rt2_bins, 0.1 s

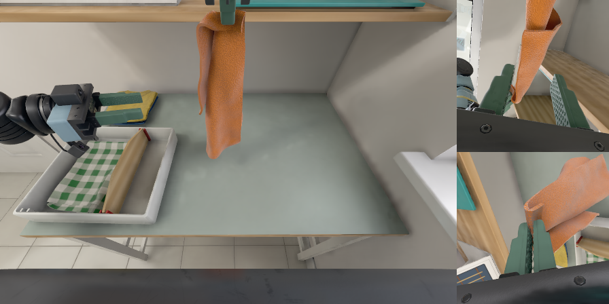R 520 1 1205, 61 0 -79, -79 -1 -61, 4. L 486 187 1060, 31 -95 -11, 95 31 1, 43. Base. Head 0 52. Camera 198 0 1278, 61 0 -79, 0 -100 0

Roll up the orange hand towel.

0 128 128 128 128 128 128 255 128 128 128 128 128 128 156 128 128 128 128 128
